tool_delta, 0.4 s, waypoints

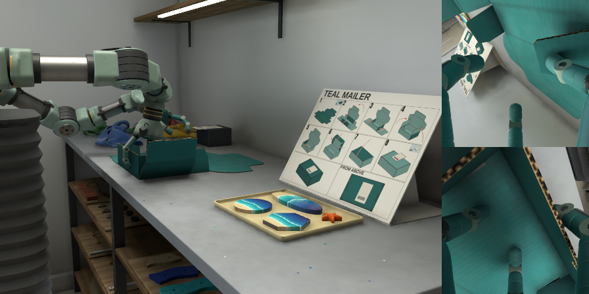R -247 307 1383, -22 97 -10, -82 -13 56, 67, tips 0 -41 146, 36 21 146, -36 21 147. L -155 236 1553, 63 50 -59, -36 86 35, 79, tips 0 47 147, 41 -24 147, -42 -24 146. Base. Camera 330, 0 18 98, 100 0 0

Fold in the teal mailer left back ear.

R498497512499502500516t500494501i497498500m479507501 L507517539495500500499t500499499i500500500m500500500 B500500500
